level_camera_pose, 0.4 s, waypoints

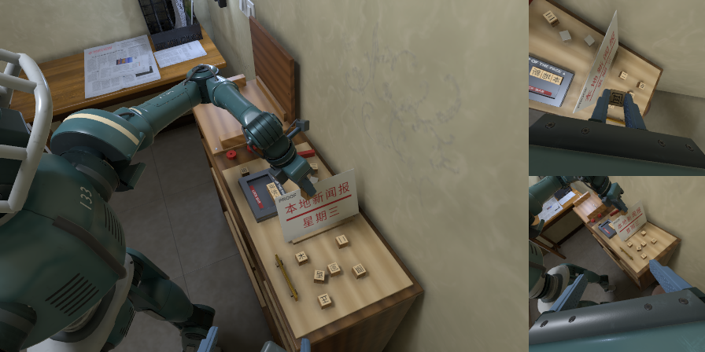R -47 467 128, 3 64 77, 99 10 -12, 110. L 50 632 523, 42 91 1, 53 -24 -82, 25. Base. Camera 1697, -6 74 67, 100 8 0
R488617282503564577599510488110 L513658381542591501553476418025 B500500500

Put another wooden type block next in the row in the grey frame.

L498665408535593512588471463000
